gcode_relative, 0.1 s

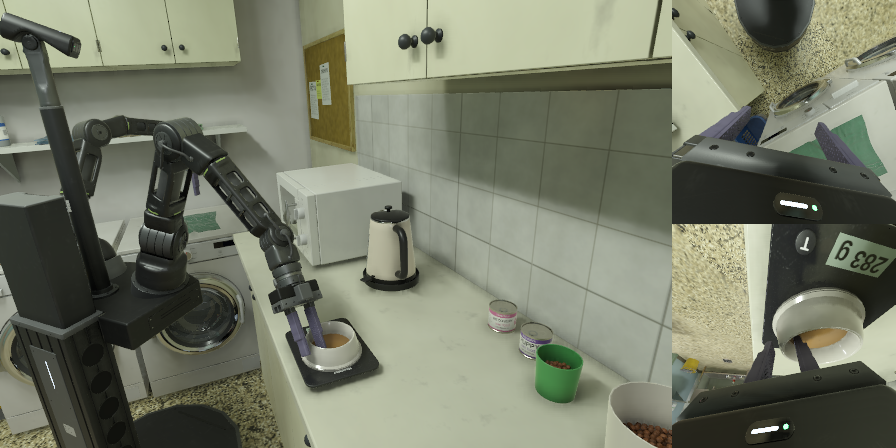R -44 -713 56, -36 -49 -80, 91 -39 -17, 34. L 549 197 215, 0 0 -100, 0 100 0, 110. Camera -685 -1096 592, 85 41 -32, 41 -91 -6

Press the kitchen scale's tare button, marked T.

T1 G91 G1 X-0.9 Y0.4 Z7.9
T2 G91 G1 X-0.2 Y-0.3 Z0.1
